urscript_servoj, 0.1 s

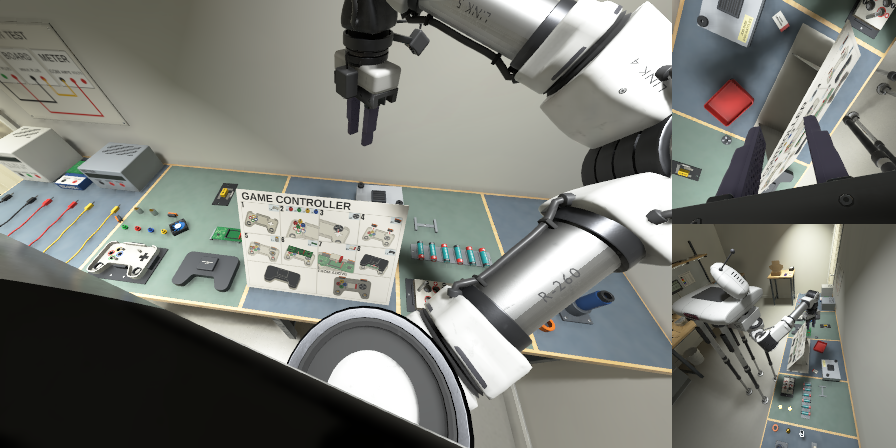R joints 44 118 -66 105 -56 104 109, 628 122 416, 0 -1 -100, -61 -79 1, 36. Torso joints 675. Base. Head 21 54. Camera 239 26 658, 56 21 -80, 35 -94 0
servoj([0.7672, 2.0565, -1.1486, 1.8285, -0.9840, 1.8126, 1.8969])
rq_move(172)
set_torso([0.675])
set_base([0.000, 0.000, 0.0000])
set_head([0.3580, 0.9341])

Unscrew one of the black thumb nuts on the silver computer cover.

servoj([0.8057, 2.0357, -1.2566, 1.8153, -1.0494, 1.7346, 2.0301])
